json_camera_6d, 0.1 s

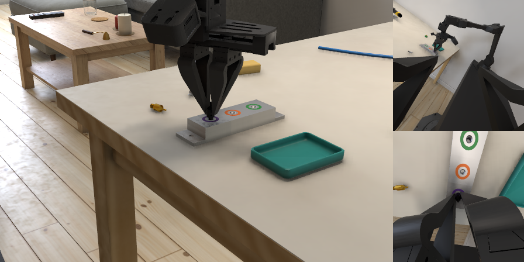R 17 -31 657, 0 92 40, 88 19 -44, 9. L -328 -265 722, 76 37 -53, -58 4 -81, 66. Camera 275, 0 -92 -40
{"right": {"position": [0.017, -0.031, 0.657], "rotation": [0.477, -0.347, 0.807, 0.879, 0.190, -0.438], "gripper": 0.009}, "left": {"position": [-0.328, -0.265, 0.722], "rotation": [0.277, -0.928, -0.249, -0.584, 0.043, -0.810], "gripper": 0.066}}

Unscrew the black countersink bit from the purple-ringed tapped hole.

{"right": {"position": [0.017, -0.031, 0.657], "rotation": [0.477, -0.347, 0.807, 0.879, 0.190, -0.438], "gripper": 0.024}, "left": {"position": [-0.328, -0.265, 0.722], "rotation": [0.277, -0.928, -0.248, -0.584, 0.042, -0.811], "gripper": 0.066}}
